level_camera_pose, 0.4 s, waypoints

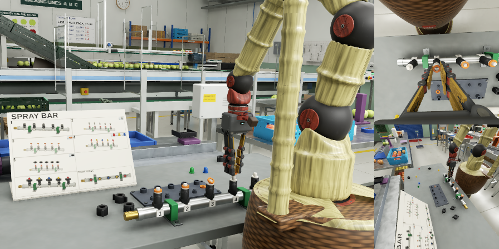R 166 352 1187, 0 100 0, -87 0 -49, 21. Base. Camera 1337, 1 18 98, 100 -4 0
R542588547500600500413500451021 B500500500

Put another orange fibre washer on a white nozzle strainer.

R542591547500600500413500451016
